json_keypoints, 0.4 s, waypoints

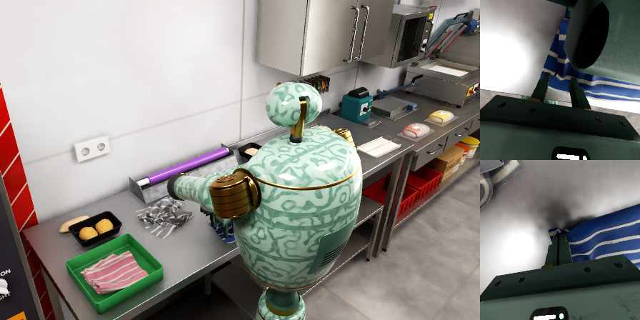R 455 -43 15, -2 -2 -100, 1 -100 2, 1. L 348 -43 25, 0 -4 -100, 1 -100 4, 38. Base. Camera -650 832 1105, 64 -59 -48, -67 -75 3
{"right": {"points": [457.5, -40.6, 134.7, 454.8, -31.8, 14.6, 455.1, -53.2, 14.9]}, "left": {"points": [347.1, -38.5, 144.6, 348.1, -72.1, 25.8, 347.3, -14.0, 23.6]}, "base": [0.0, 0.0, 0.000]}

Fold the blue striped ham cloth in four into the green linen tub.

{"right": {"points": [457.6, -41.8, 131.2, 454.8, -34.3, 11.1, 455.1, -54.3, 11.5]}, "left": {"points": [347.2, -37.0, 138.1, 347.8, -72.2, 19.3, 347.5, -11.1, 17.0]}, "base": [-0.1, -0.1, 0.000]}
